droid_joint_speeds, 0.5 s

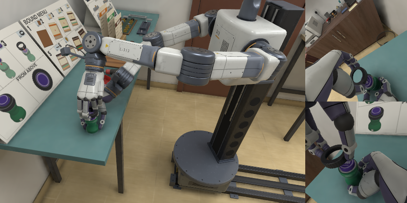R joints 73 -3 -84 55 37 -37 105, 710 206 14, 14 73 -67, 98 -19 -1, 26, tips 15 18 124, 16 73 125, 6 45 63, -10 42 56, -22 42 51. L joints 100 17 -103 55 69 -100 107, 710 226 109, 0 -1 -100, -29 -96 0, 45, tips 15 -16 124, 24 -76 125, 6 -77 125, -10 -42 57, -22 -42 51. Torso joints 605. Base. Camera 650 791 599, -21 -75 -63, -97 22 7

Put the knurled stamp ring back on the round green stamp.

[0.00, 0.00, 0.00, 0.00, 0.00, 0.00, 0.00, 0.90, -0.003, 0.000, -0.002, 0.000, 0.000, 0.000, 0.000, 0.000, 0.000, 0.000, 0.000, 0.000, 0.000, 0.000, 0.000, -0.14, -0.32, 0.03, -0.58, 0.03, -0.18, 0.23, 0.69, 0.000, 0.000, 0.000, 0.000, 0.000, 0.000, 0.000, 0.000, 0.000, -0.002, -0.003, -0.002, 0.000, 0.000, 0.000, 0.000, 0.000, 0.000, 0.000]
